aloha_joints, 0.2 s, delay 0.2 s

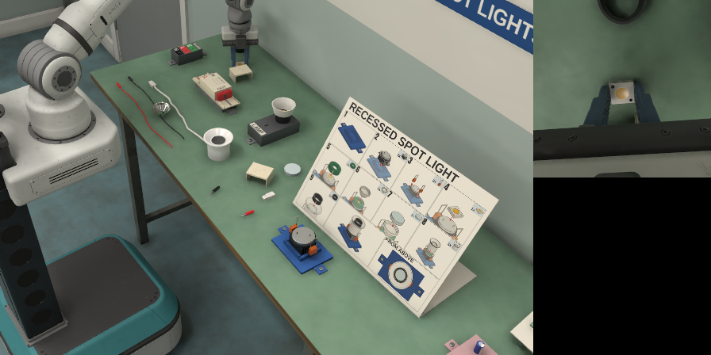R joints -10 56 78 -1 46 -49, 697 105 14, 0 -1 -100, 86 -52 1, 30. Torso joints 506. Camera -342 -1278 1086, 48 56 -67, 78 -62 4
[-0.167, 0.979, 1.363, -0.013, 0.798, -0.852, 0.27, 0.506]

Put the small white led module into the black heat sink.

[-0.154, 0.866, 1.404, -0.011, 0.869, -0.867, 0.23, 0.506]
